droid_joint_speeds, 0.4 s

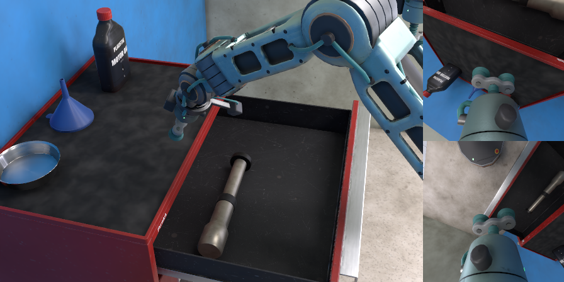R joints 152 -6 57 83 56 -66 1, 456 37 1240, 0 0 -100, 0 100 0, 40. L joints 143 18 -15 91 -5 -17 23, 654 459 1085, 53 6 -84, -60 72 -33, 40. Torso joints 688. Camera -143 787 1712, 70 -35 -62, -48 -88 -4

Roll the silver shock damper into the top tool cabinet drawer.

[0.01, 0.02, 0.01, 0.02, 0.00, 0.01, 0.01, 0.00, 0.03, -0.01, 0.00, 0.02, 0.00, 0.00, 0.00, 0.00, 0.000]
